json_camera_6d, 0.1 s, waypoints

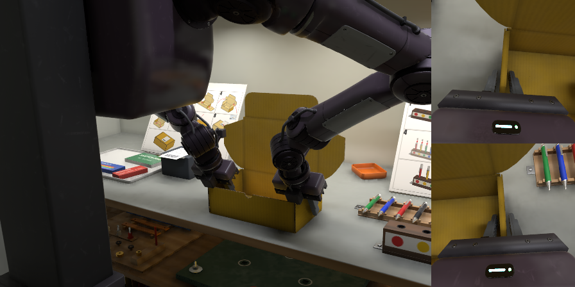R 225 157 1091, 35 68 65, 82 11 -56, 24. L 32 133 1219, 36 67 65, 82 11 -56, 24. Base. Camera 1264, -5 -97 -25
{"right": {"position": [0.225, 0.157, 1.091], "rotation": [0.446, -0.729, 0.519, 0.822, 0.105, -0.559], "gripper": 0.024}, "left": {"position": [0.032, 0.133, 1.219], "rotation": [0.449, -0.732, 0.513, 0.819, 0.106, -0.565], "gripper": 0.024}, "base": [0.000, 0.000, 0.000]}

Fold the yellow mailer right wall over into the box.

{"right": {"position": [0.220, 0.097, 1.069], "rotation": [0.516, -0.542, 0.663, 0.824, 0.102, -0.557], "gripper": 0.024}, "left": {"position": [0.026, 0.073, 1.199], "rotation": [0.519, -0.543, 0.660, 0.822, 0.105, -0.560], "gripper": 0.024}, "base": [0.000, 0.000, 0.000]}
